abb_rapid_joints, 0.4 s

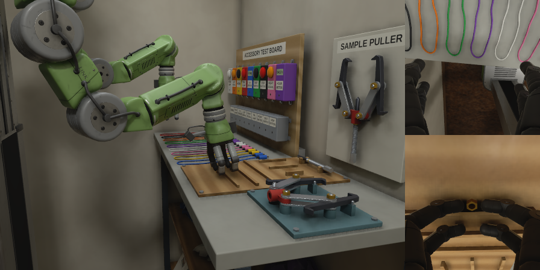R joints -22 -5 20 93 133 123 73, 464 -63 1, 18 -1 -98, 8 100 0, 20, tips 19 -18 131, 18 18 130, -18 17 130, -18 -18 131. L joints 27 -32 79 69 65 -154 129, 393 356 119, 0 0 -100, 0 -100 0, 126, tips 18 74 147, 18 -74 147, -18 -74 147, -18 74 147. Torso joints 788. Base. Camera 153 -828 259, 30 94 -18, 95 -31 -1
T_ROB_R: MoveAbsJ [-22.1,-5.2,20.5,93.4,132.6,123.2,72.8], vmax, fine, tool0;
T_ROB_R: g_MoveTo 19.9;
T_ROB_R: Set_thumb [18.8,-17.5,130.6];
T_ROB_R: Set_index [18.4,18.3,130.4];
T_ROB_R: Set_middle [-18.4,17.4,130.3];
T_ROB_R: Set_ring [-18.4,-17.8,130.8];
T_ROB_L: MoveAbsJ [26.8,-32.0,78.5,68.7,65.4,-154.3,128.7], vmax, fine, tool0;
T_ROB_L: g_MoveTo 126.1;
T_ROB_L: Set_thumb [18.4,74.0,146.6];
T_ROB_L: Set_index [18.4,-74.1,146.5];
T_ROB_L: Set_middle [-18.4,-74.1,146.5];
T_ROB_L: Set_ring [-18.4,74.1,146.5];
Set_torso [787.7];
Set_base [0.0,0.0,0.0];

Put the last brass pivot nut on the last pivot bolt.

T_ROB_R: MoveAbsJ [-22.1,-5.2,20.4,93.3,132.7,122.9,72.9], vmax, fine, tool0;
T_ROB_R: g_MoveTo 10.4;
T_ROB_R: Set_thumb [18.8,-13.5,130.6];
T_ROB_R: Set_index [18.4,13.3,130.4];
T_ROB_R: Set_middle [-18.4,12.4,130.3];
T_ROB_R: Set_ring [-18.4,-12.7,130.8];
T_ROB_L: MoveAbsJ [26.8,-31.9,78.5,68.6,65.4,-154.3,128.7], vmax, fine, tool0;
